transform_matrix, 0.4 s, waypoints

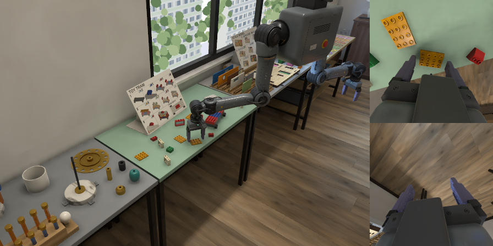R -56 -603 77, 0 0 -100, -97 26 0, 94. L 199 556 32, 0 -1 -100, -28 -96 1, 77. Base. Camera -960 1433 1080, 69 -48 -54, -57 -82 0
right matrix: -0.260 -0.966 0.002 -0.056 -0.966 0.260 -0.001 -0.603 0.000 -0.002 -1.000 0.077; gripper: 0.094
left matrix: 0.960 -0.280 -0.001 0.199 -0.280 -0.960 -0.007 0.556 0.001 0.007 -1.000 0.032; gripper: 0.077
base: 0.000 0.000 0.000

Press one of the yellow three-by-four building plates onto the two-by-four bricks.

right matrix: -0.255 -0.967 0.001 -0.055 -0.967 0.255 0.004 -0.603 -0.004 0.000 -1.000 0.077
left matrix: 0.960 -0.280 0.001 0.199 -0.280 -0.960 -0.004 0.556 0.002 0.004 -1.000 0.018; gripper: 0.065
